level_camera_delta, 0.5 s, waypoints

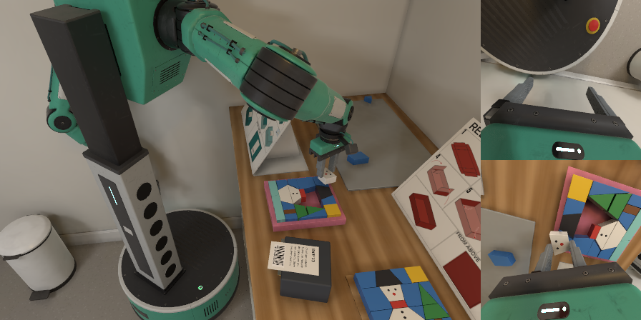R 227 648 726, 0 100 0, -87 0 -50, 34. L -520 1126 1123, 0 100 -1, -99 0 -11, 110. Base. Camera 1593, -3 63 77, 100 5 0

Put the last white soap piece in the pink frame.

R454507462500548501494 L500500500
